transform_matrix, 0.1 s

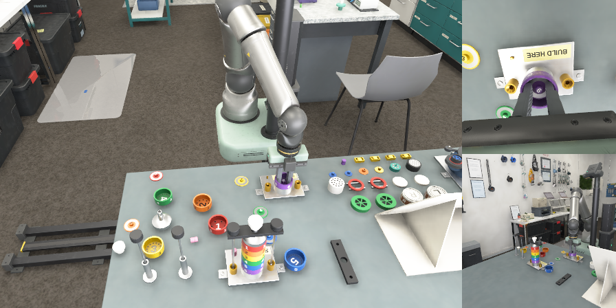R -43 444 52, 0 0 -100, -100 0 0, 20. Camera 188 1133 789, -7 -74 -66, -100 10 0
matrix: -0.004 -1.000 -0.001 -0.043 -1.000 0.004 0.001 0.444 -0.001 0.001 -1.000 0.052; gripper: 0.020

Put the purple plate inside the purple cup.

matrix: -0.004 -1.000 -0.001 -0.043 -1.000 0.004 0.002 0.444 -0.002 0.001 -1.000 0.052; gripper: 0.026
